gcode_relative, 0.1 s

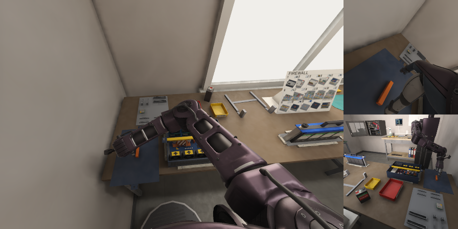R 463 114 82, 0 0 -100, 99 -10 0, 81, tips 13 -10 103, 20 86 105, 5 90 105, -9 34 55, -18 33 50. Base. Head -12 48. Camera 128 -17 659, 65 -14 -74, -21 -98 0

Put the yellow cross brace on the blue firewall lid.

G91 G1 X0.0 Y-0.1 Z5.8
M100 (thumb) 0.0 2.6 0.5
M100 (index) -0.2 -2.1 0.9
M100 (middle) -0.4 -2.4 0.4
